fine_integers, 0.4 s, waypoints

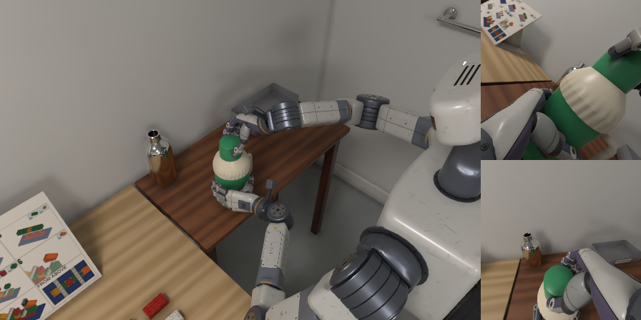R 614 24 246, 26 52 -82, 89 -46 0, 63, tips 15 8 125, 21 85 125, 4 86 125, -12 80 121, -28 82 109. L 609 27 87, 80 -54 -25, -56 -83 -2, 96, tips 17 13 122, 22 -109 121, 5 -108 125, -11 -107 122, -28 -105 102. Base. Camera 8 562 1010, 51 -48 -72, -71 -70 -3
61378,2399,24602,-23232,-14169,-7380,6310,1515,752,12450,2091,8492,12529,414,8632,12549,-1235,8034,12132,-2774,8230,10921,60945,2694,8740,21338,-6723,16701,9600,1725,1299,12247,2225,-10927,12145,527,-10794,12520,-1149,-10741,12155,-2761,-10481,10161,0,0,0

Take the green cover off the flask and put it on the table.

61413,2394,25509,-23229,-14166,-7361,4362,1917,5717,10950,1998,5476,11933,406,6748,12134,-1241,7331,12034,-2768,7920,10940,60911,2688,8113,21401,-6557,16516,9123,1405,-2909,12348,2038,-7640,12641,543,-8298,12615,-1150,-9065,12452,-2759,-10476,10165,1,0,0
